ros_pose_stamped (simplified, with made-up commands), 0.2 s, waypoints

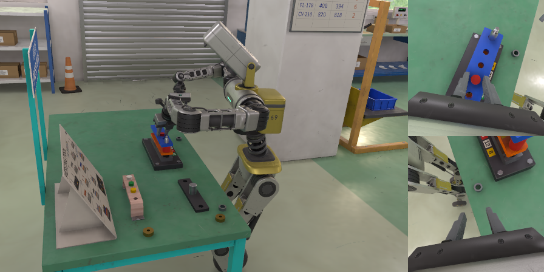R 292 -353 104, -2 47 -89, 100 5 0, 46. L 404 -67 127, 17 -47 -87, -94 -35 0, 31. Base. Camera 505 1631 861, -16 -90 -40, -99 15 6
right_pose: {position: {x: 0.2919, y: -0.3530, z: 0.1038}, orientation: {x: -0.670, y: -0.703, z: -0.166, w: 0.173}}
right_gripper: {position: 0.0455}
left_pose: {position: {x: 0.4037, y: -0.0668, z: 0.1269}, orientation: {x: 0.794, y: -0.551, z: 0.212, w: 0.148}}
left_gripper: {position: 0.0308}
base: {forward: 0.0000, left: 0.0000, turn_left: 0.000}

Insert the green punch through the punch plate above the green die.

left_pose: {position: {x: 0.4059, y: -0.0610, z: 0.1443}, orientation: {x: 0.794, y: -0.551, z: 0.212, w: 0.147}}
